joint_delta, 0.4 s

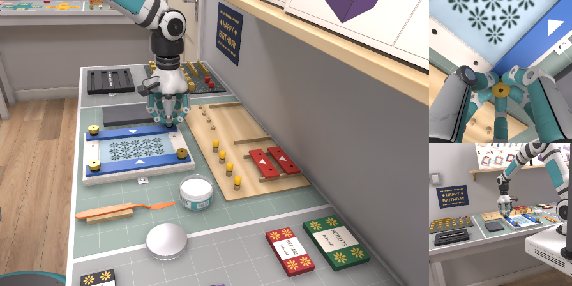R joints -1 21 102 0 57 -61, 586 6 41, 0 0 -100, 48 88 0, 20, tips 0 -17 145, 17 -7 145, 11 15 145, -10 15 145, -16 -6 145. Torso joints 505. Base. Camera 230 -668 462, 51 66 -55, 81 -58 6

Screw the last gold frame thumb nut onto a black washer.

R500501496501505986485t500514492i481508487m487483487r511482487l519507488 B500500500
